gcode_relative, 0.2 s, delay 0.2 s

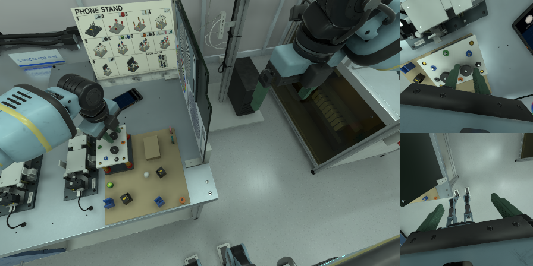R 393 -179 348, 0 0 -100, 0 -100 0, 110. L 561 245 107, 1 1 -100, 78 -62 0, 32. Base. Camera 195 80 655, 46 -18 -87, -30 -95 4

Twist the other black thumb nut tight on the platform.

T2 G91 G1 X0.5 Y0.1 Z0.5 A0.0 B-0.1 C23.4 S31.5
